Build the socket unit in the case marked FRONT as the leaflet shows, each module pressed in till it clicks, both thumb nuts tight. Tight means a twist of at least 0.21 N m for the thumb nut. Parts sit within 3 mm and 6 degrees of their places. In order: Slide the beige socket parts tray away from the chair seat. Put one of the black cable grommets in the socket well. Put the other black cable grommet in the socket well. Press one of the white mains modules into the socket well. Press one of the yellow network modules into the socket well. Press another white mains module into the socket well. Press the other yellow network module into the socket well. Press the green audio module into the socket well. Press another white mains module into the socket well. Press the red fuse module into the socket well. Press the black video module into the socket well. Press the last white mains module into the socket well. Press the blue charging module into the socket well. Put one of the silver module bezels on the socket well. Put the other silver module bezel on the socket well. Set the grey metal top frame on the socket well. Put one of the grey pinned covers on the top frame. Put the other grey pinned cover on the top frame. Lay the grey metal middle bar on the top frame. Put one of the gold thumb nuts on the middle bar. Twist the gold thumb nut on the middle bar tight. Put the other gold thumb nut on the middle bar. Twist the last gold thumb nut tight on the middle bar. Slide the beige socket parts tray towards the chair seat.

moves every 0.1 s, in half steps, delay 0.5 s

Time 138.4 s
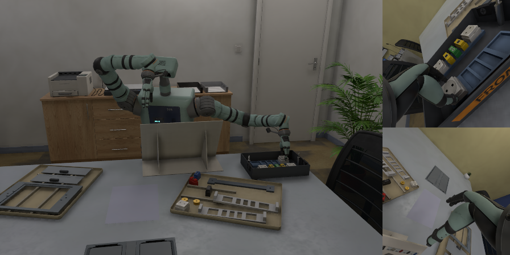C518 R450588616500600500485500401081t513490603i518589604m503590605e385551670 L626672650501600501490499599021t513484604i512438605m505462553e587644733

L500492503t500507499i500491500m500501505
L500466503t500505500i500494500m500500505
L496436501t500502500i500498500m500500505
L483410496i500502500m500500505e519452497
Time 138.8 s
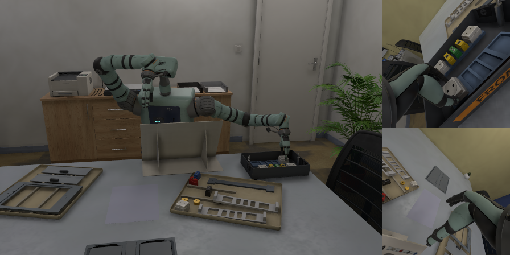C518 R450588616500600500485500401081t513490603i518589604m503590605e385551670 L627672650501600501490499599025t513487605i513436605m505462553e587644733

L468398488500502500500t500499500
L444406474500506500500
L423420463500508500500m500500502
L414428458498508501500
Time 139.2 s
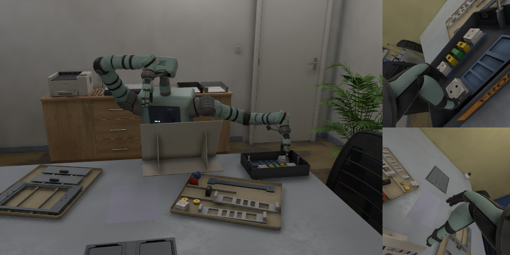C518 R450588616500600500485500401081t513490603i518589604m503590605e385551670 L627667650501600501490499599035t513493604i513428605m505463557e588642733

L411432458500508503500t499499500
L408434457500508503500
L408434457498510501500
L410432456498510501500
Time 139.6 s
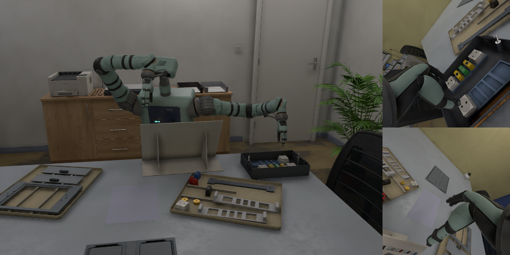C518 R450588616500600500485500401081t513490603i518589604m503590605e385552670 L618647645501600501492499600033t513492604i513430605m505463561e592630733

L410432456498508501500
L408432457498508501500
L408432457498510501500
L411434458498508501500
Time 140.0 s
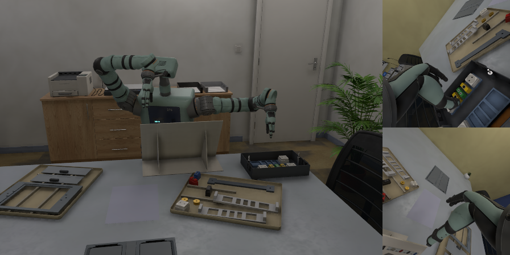C518 R450588616500600500485500401081t513490603i518589604m503590605e385552670 L598633636501600501498499600032t513491604i513430605m505463563e595618727

L411434458498508501500
L410432459498508501500
L412434459500508500500
L423444466500508500500
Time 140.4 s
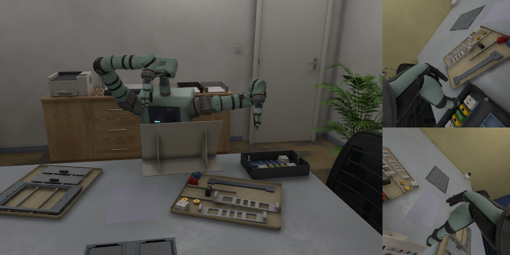C518 R450588616500600500485500401081t513490603i518589604m503590605e385552670 L578618626501600500505499600032t512491604i513430605m505463563e597606715

L441456474498506501500
L468474488
L489490499
hold
